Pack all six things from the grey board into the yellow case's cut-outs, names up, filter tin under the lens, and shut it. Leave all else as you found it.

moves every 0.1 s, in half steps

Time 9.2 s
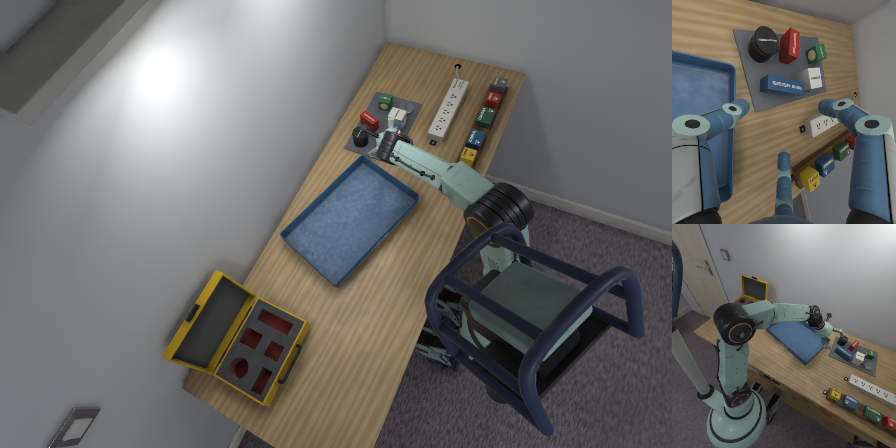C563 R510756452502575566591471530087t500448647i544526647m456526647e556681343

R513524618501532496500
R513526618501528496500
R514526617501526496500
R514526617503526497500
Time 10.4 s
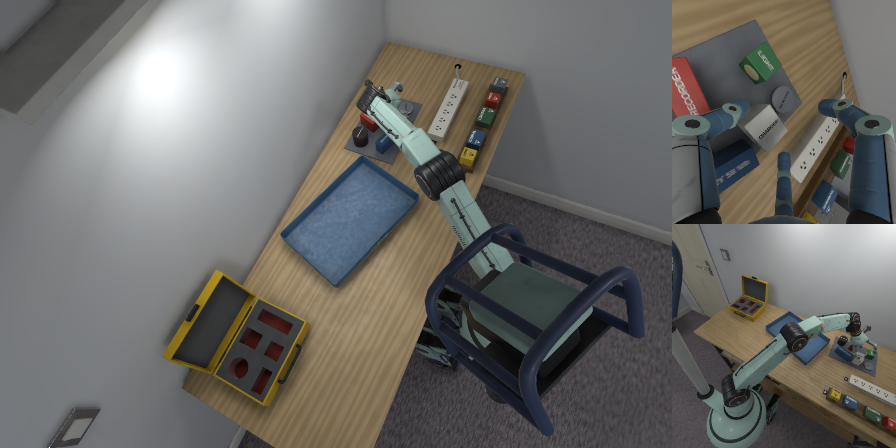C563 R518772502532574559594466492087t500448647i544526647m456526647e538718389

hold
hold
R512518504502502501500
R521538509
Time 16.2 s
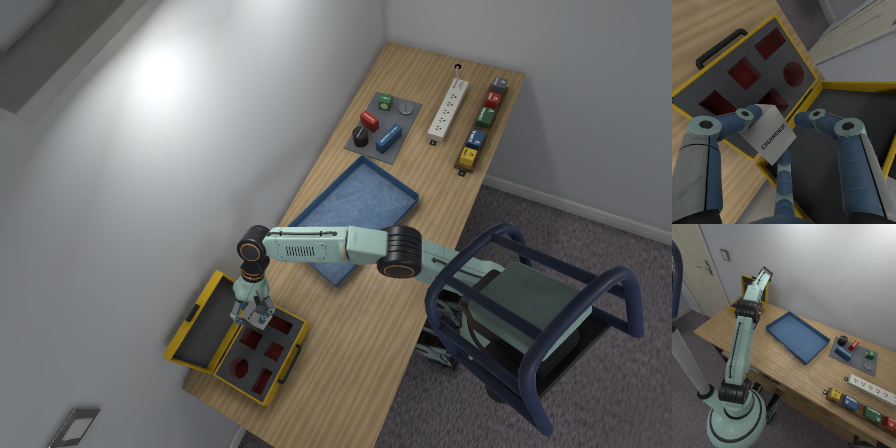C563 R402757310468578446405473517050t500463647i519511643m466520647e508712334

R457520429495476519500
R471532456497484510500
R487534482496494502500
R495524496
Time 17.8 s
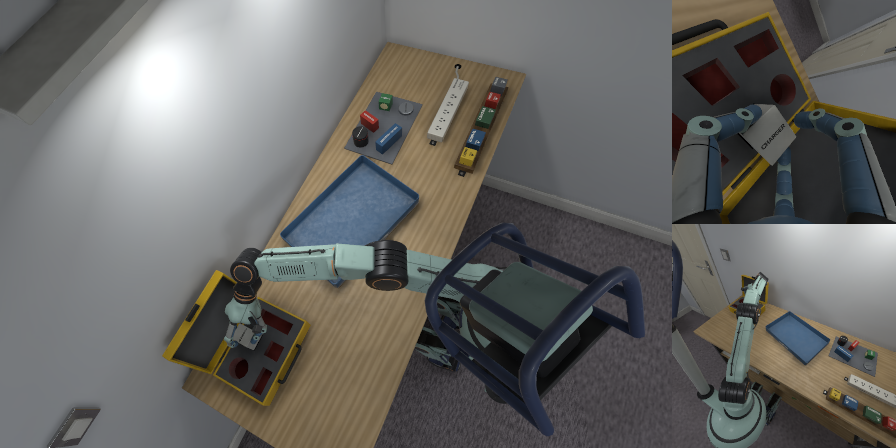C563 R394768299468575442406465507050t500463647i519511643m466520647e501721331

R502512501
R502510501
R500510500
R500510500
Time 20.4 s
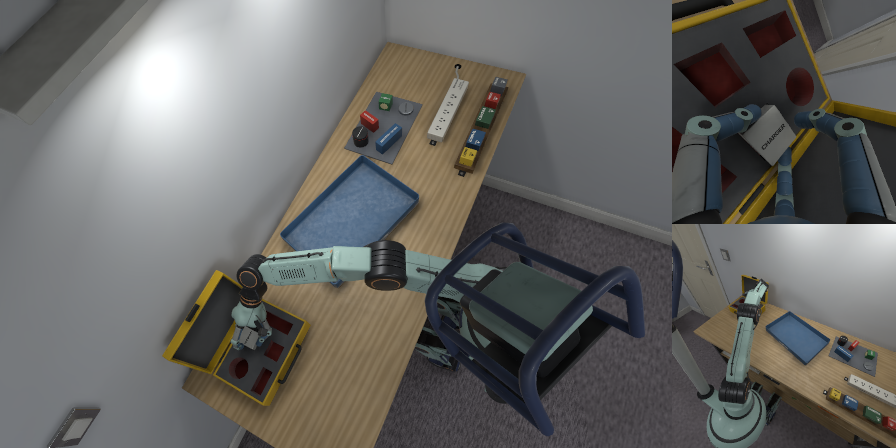C563 R394779299468575442406466507051t500462647i519511643m465521647e501722331

R500478500t500495500i507504501m495502500
R500470503t500489500i517510503m491504500
R501466506t500492500i517510503m493503500
R503466505t500496500i514508502m498501499
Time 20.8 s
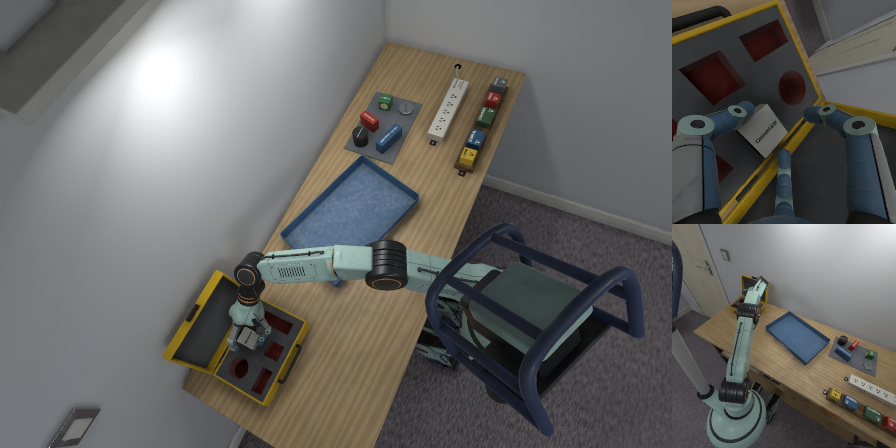C563 R395773300468575442406465507073t500453647i533519646m458524647e501721331

R502480504m501499499
Rt500501500
Ri502501500
hold
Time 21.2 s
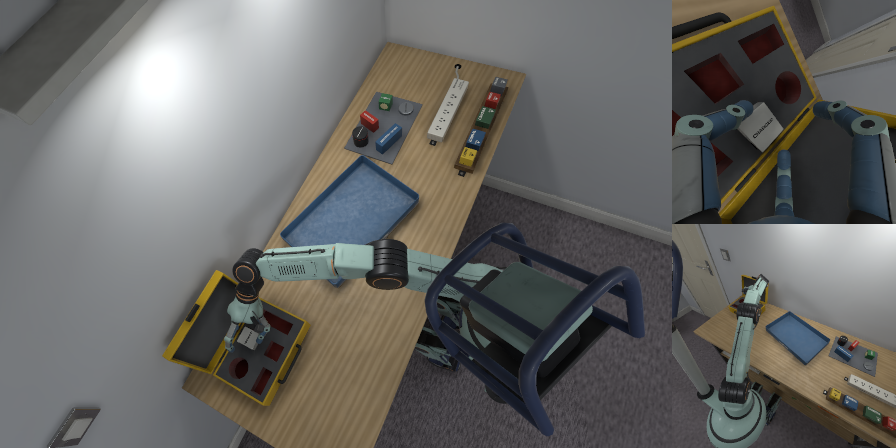C563 R395770300468575442406465507078t500453647i540523646m459524646e501721331

R503500503t500496500i505503500m497502500
R516500521500502500500
R535500543500506500500
R553498568499510502500t500499500
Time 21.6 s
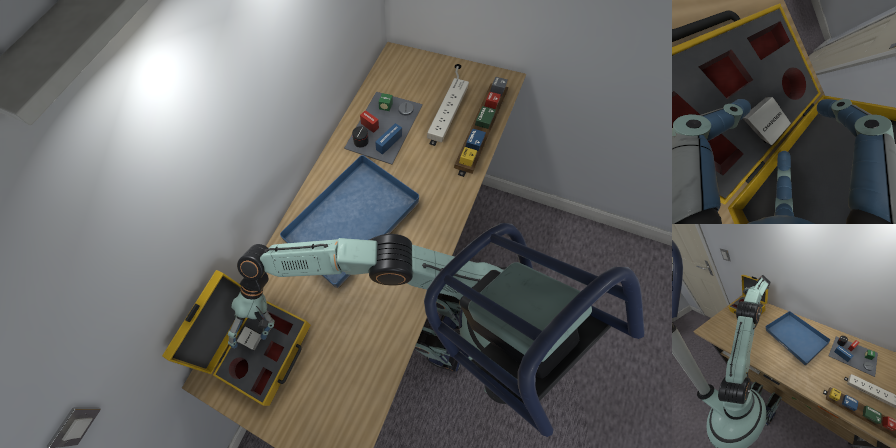C563 R398770305467575443407465509085t500449647i544525646m457525646e505715334

R566500584500512500500
R573500592500514500500
R573500595500516500500
R574500596500518500500
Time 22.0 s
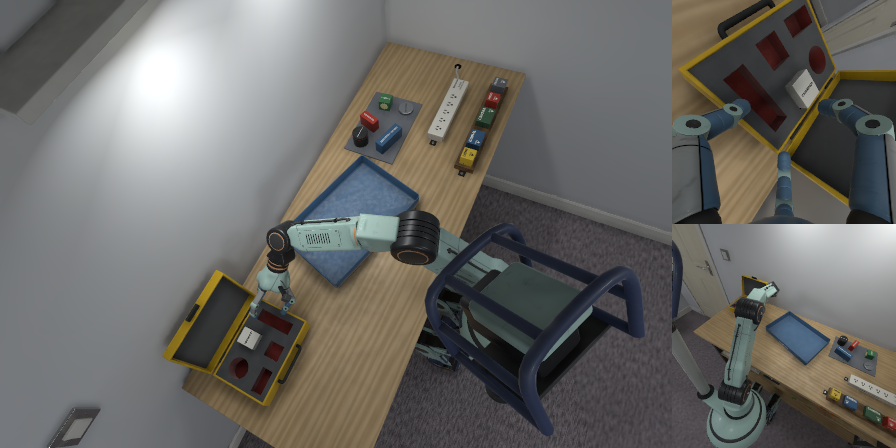C563 R413771325460574446409464519086t500449647i544525646m456525646e520701341

R574500596500518500500
R574500593502518501500
R573500595502518501500
R573500595500520500500
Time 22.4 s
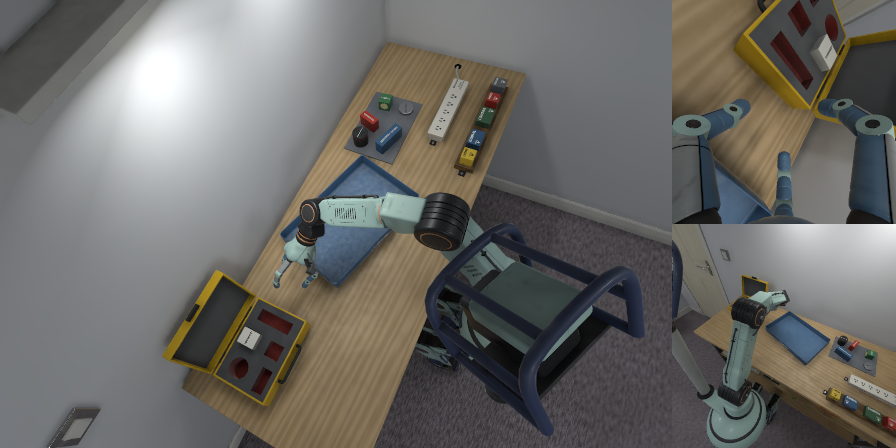C563 R429770346451573452413463532086t500449647i544525646m456525646e534691345

R573502595499522502500
R572502596499522502500
R572502596500522500500
R569500596500522500500
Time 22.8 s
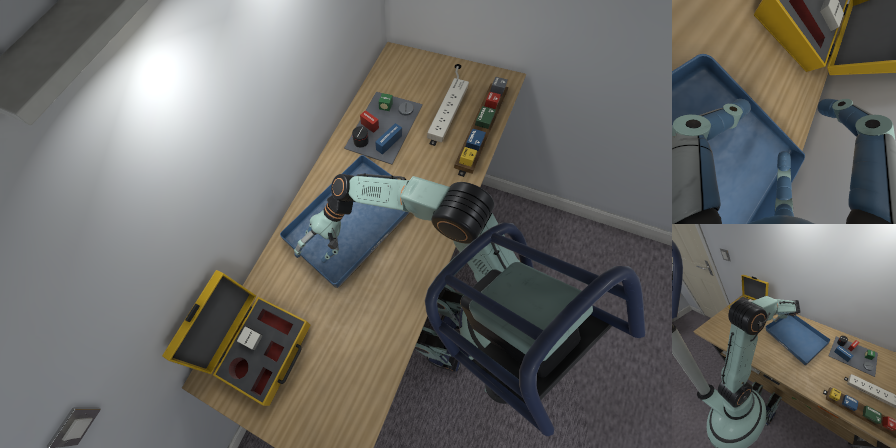C563 R445771367442572460420462547086t500449647i544525646m456525646e544687347

R569500596500524500500
R568502598499524502500
R566502600499524502500
R563502600500524500500
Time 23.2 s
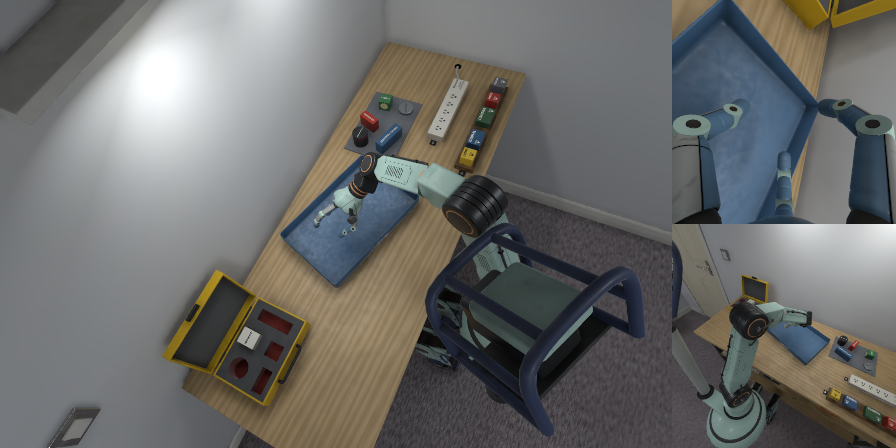C563 R460771389435570471431461561086t500449647i544525646m456525646e549685350

R562502599500524500500
R562502599500526503500
R564502603500526503500
R561502603499524502500
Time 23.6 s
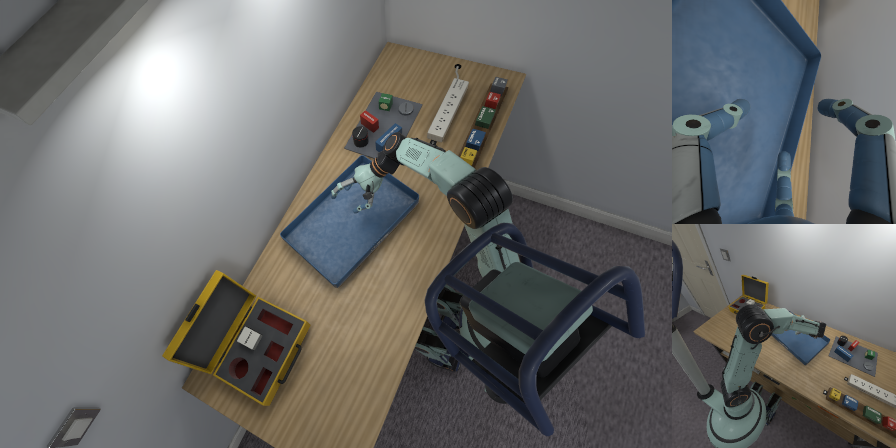C563 R474771412429569483444461573086t500449647i544525646m456525646e552686355

R558502603499524502500
R558502603499526502500
R557502602502526501500
R555500604502524501500
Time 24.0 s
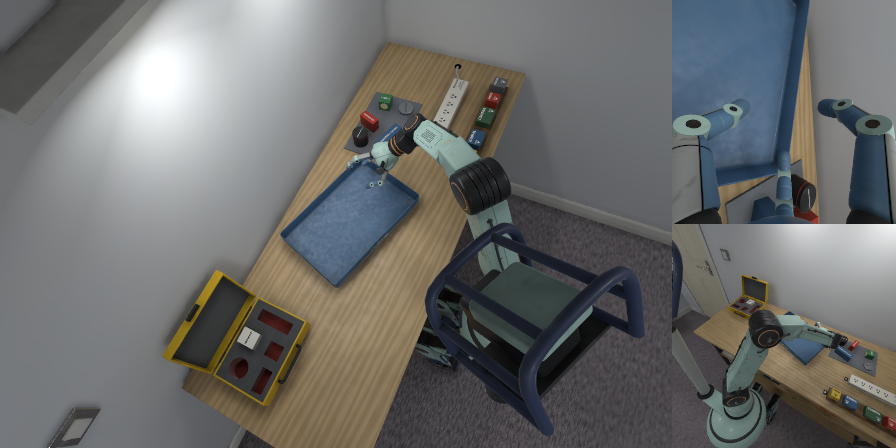C563 R487771435427568496459461582086t500449647i544525646m456525646e554689364

R556500606500524503500
R554502605499524502500
R552502604499524502500
R551502605500522503500
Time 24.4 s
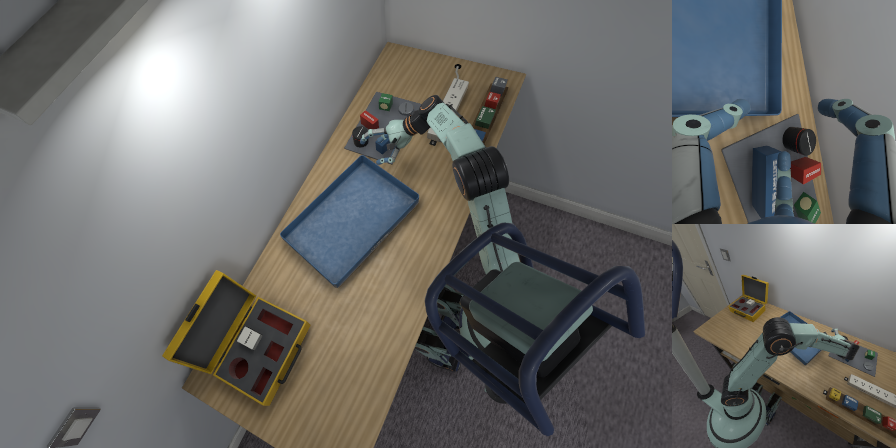C563 R499771459426567508475461589086t500449647i544525646m456525646e557695376

R551502605500522503500
R553502607500522503500
R551502605502522501500
R552502608502520501500
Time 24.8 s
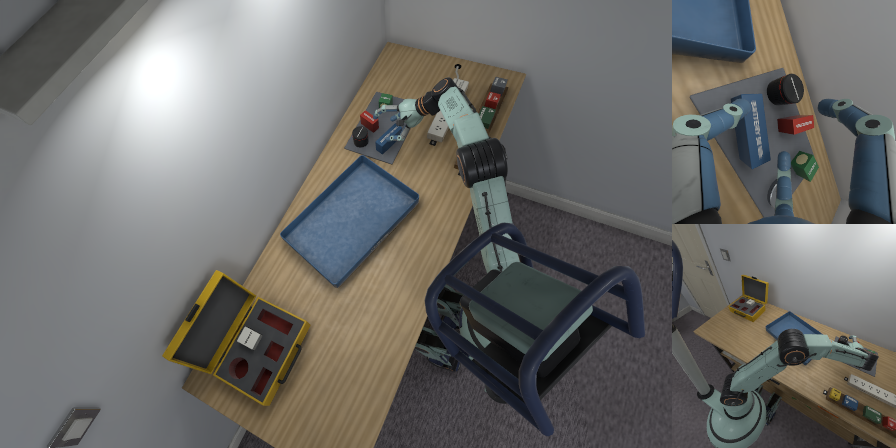C563 R510772483427566519489462592086t500449647i544525646m456525646e562704388

R552502608500518503500
R552502608500518503500
R550502604502518501500
R543506594502516501500
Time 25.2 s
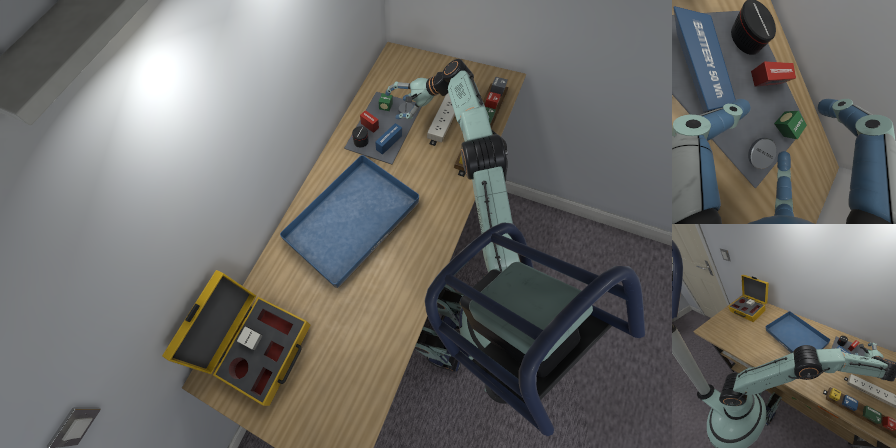C563 R522772506430565528501462593086t500449647i544525646m456525646e568721403

R534514579502512501500
R521528550502508501500
R508536522
R501524506
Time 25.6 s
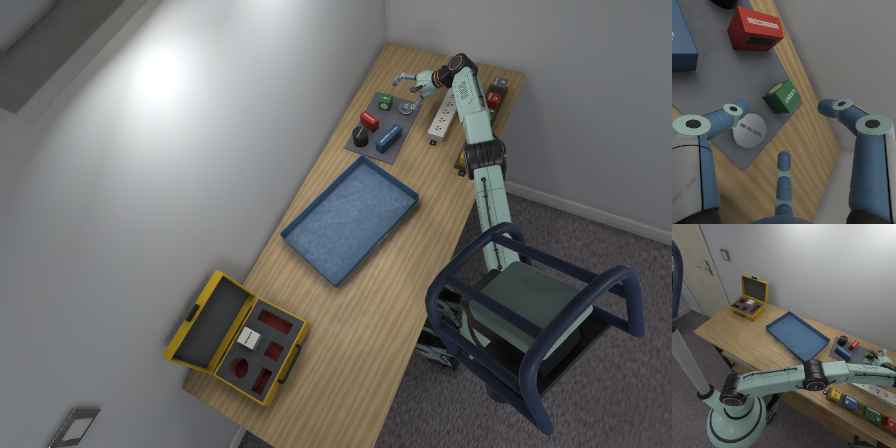C563 R527777518431565532507462592086t500449647i544525646m456525646e573737411

hold
hold
hold
hold
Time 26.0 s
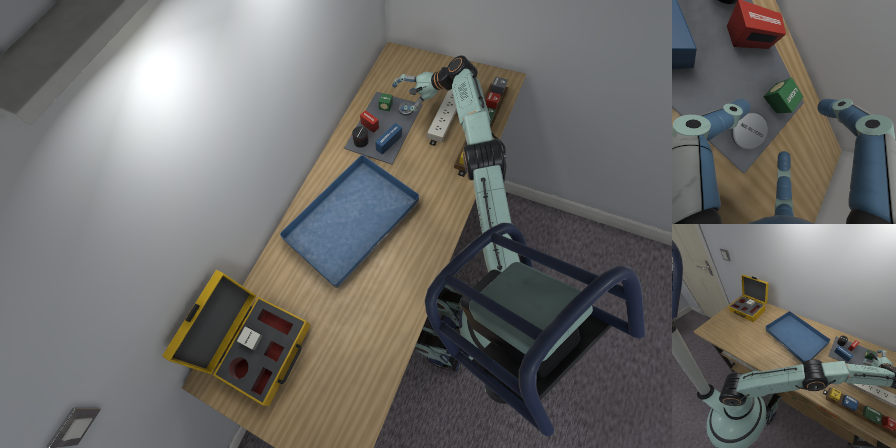C563 R527778518431565532507462592086t500449647i544525646m456525646e573737411

R497518503
R497536507500502503500
R498546506
R499544502500500500500
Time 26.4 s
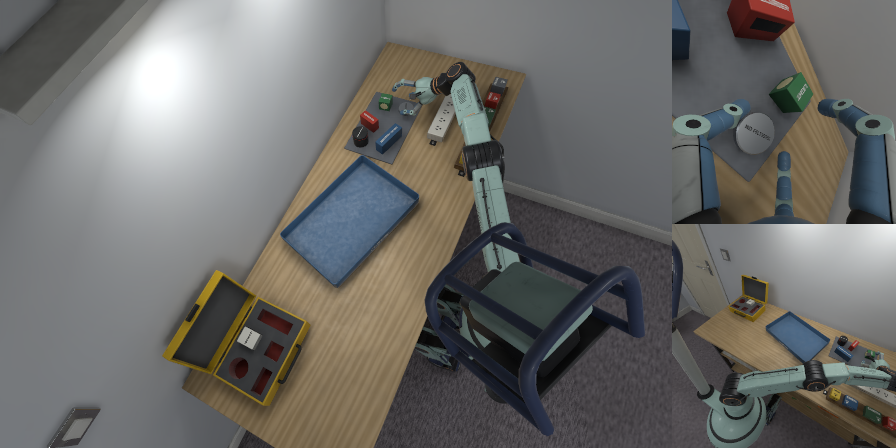C563 R527786519430564533509462592086t500449647i544525646m456525646e572739412

R498536499
R500528500
R500514500
hold
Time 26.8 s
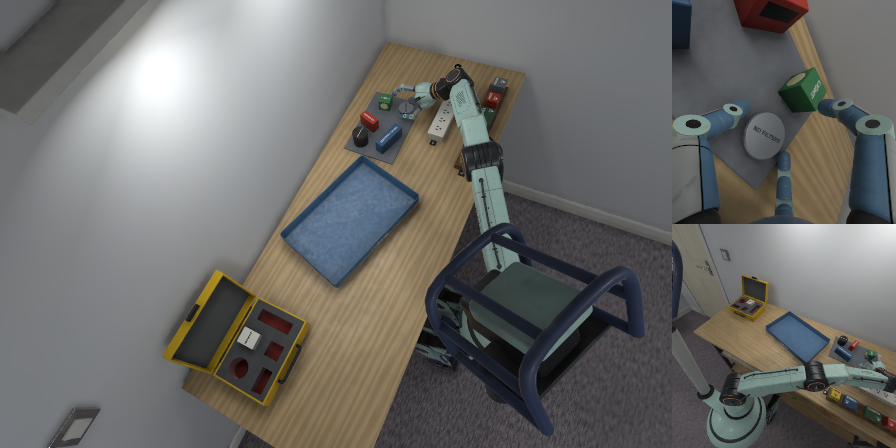C563 R527791519430564533508462592086t500449647i544525646m456525646e572741412

hold
hold
R500504500t500506499i494497500m505497500
R500506500t500512499i489494500m510494500
Rt500512500m510494500
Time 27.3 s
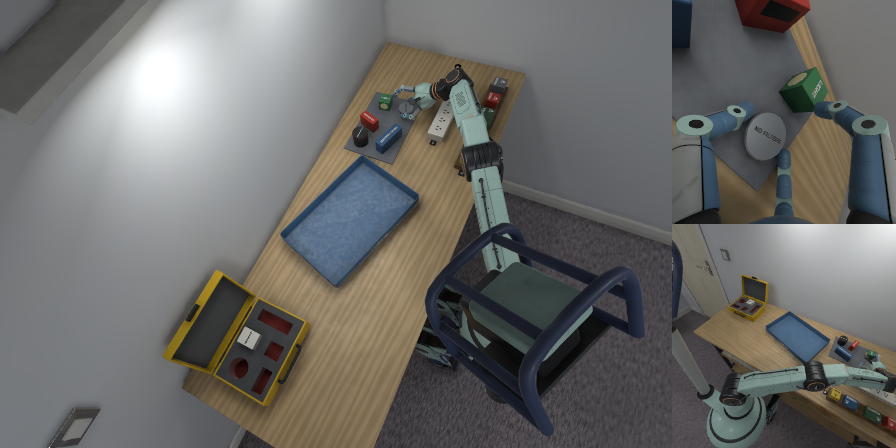C563 R527791519430564533508462592071t500457646i538522646m462522647e572741412

R500502500t500512500i490494500m510494500
Ri490494500
Rt500501500i499499500m503498500
R500496500t500504499i497498499m507493498
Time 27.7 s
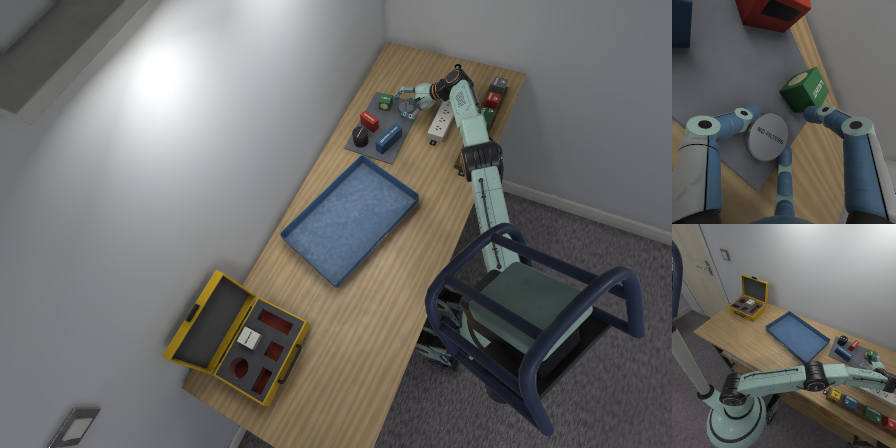C563 R527791519430564533508462592060t500461647i530517646m465522647e572741412

R500472500t500506498i495497498m510491497
R498444496i496498498m508492497
R488422477500496500500t500508498i496498499m508492498
R474416456500492500500m507492498
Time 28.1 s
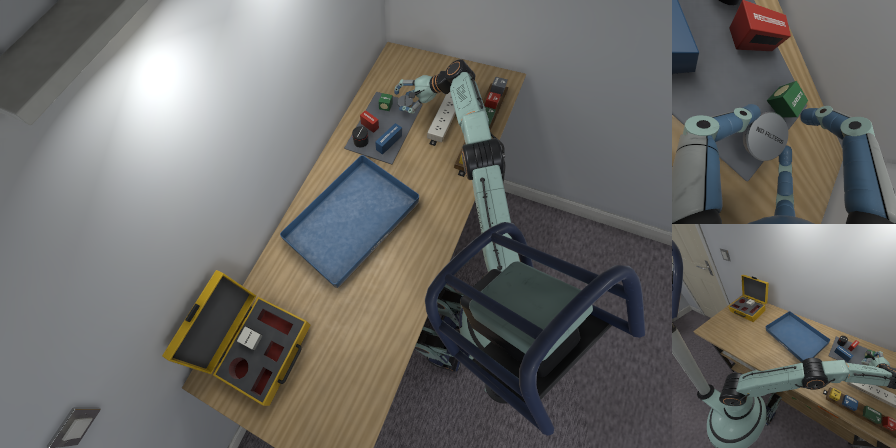C563 R525778516430564532507462592056t500461646i526515644m467521646e571735410

R457438429500490500500t500507499i500500501m506492499
R444464406500488500500
R441484398498488499500m505492499
R439492397498486499500t500506499
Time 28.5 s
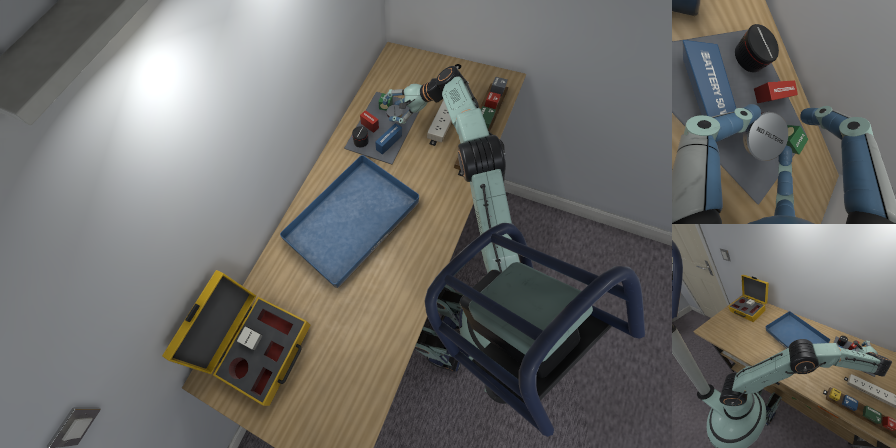C563 R513771495427564526499461592056t500462647i526515645m466522647e564713397

R441496398498486499500i501500500
R439496397498484499500
R438496396498484499500
R438496399498484499500
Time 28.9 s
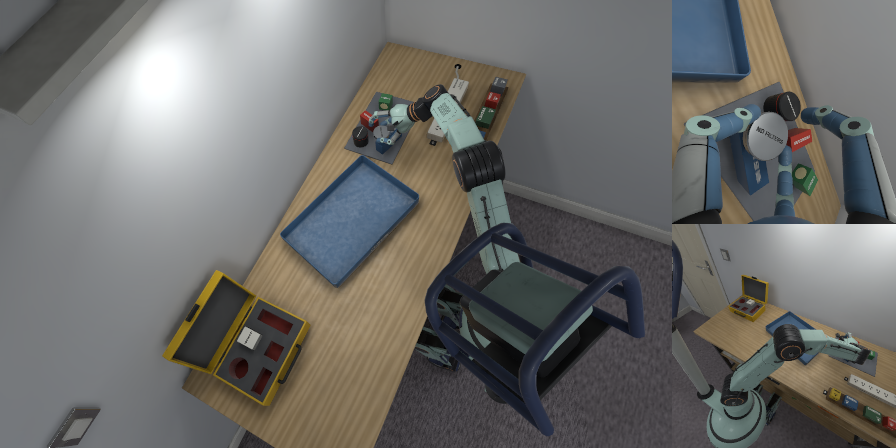C563 R500771472425564518489461592057t500461647i527515645m466521647e558700383

R439494400498482499500
R441494398498482499500
R439496397499482502500
R438496399499480502500
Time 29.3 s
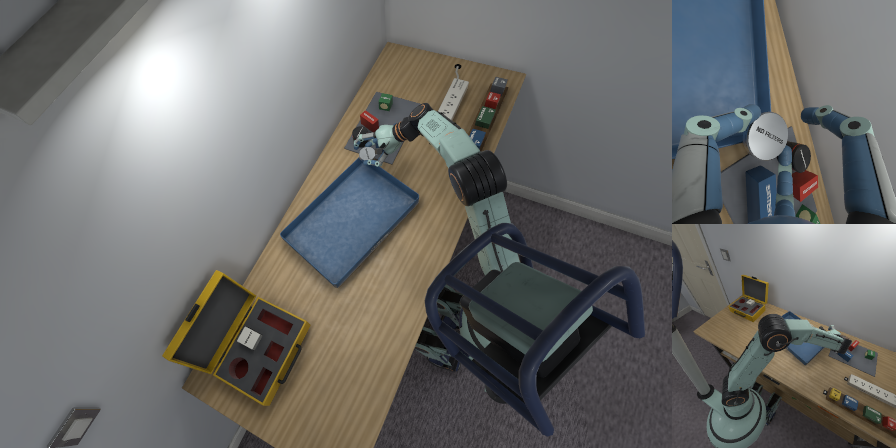C563 R486770449423564508478461589057t500461647i527515645m466521647e554693370

R439494400498480499500
R439494400498480499500
R439494400500480500500
R438496399500480500500
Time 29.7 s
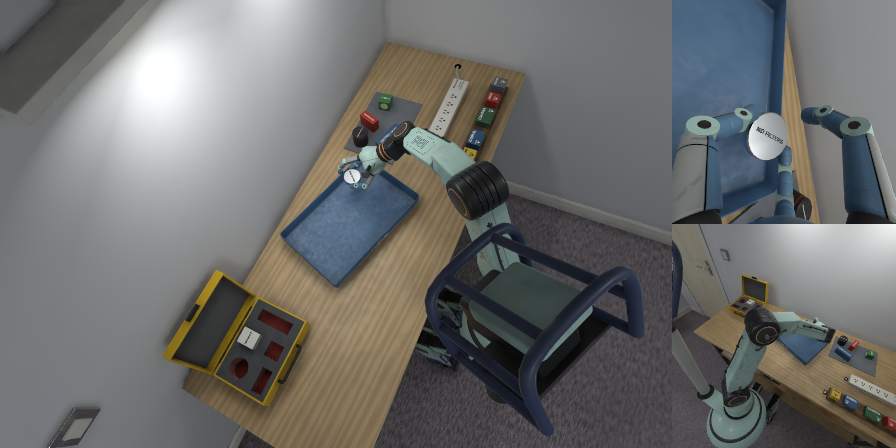C563 R473769427423564498465461585057t500461647i527515645m466521647e552688360

R441496398497480500500
R439496397497480500500m505492498
R438494399500480500500
R439494400500480500500
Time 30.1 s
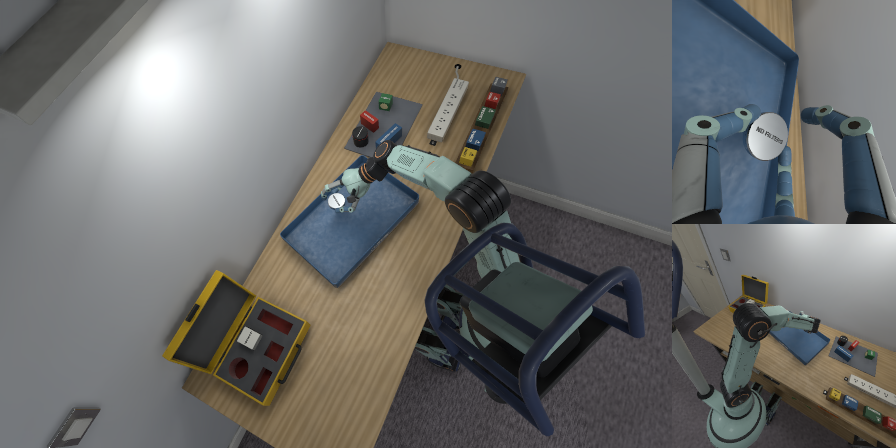C563 R459768404425564486453461579057t500461647i527515645m466521647e550685352

R441494398500480500500
R439496400499480502500
R438496399499480502500
R439496400498482499500
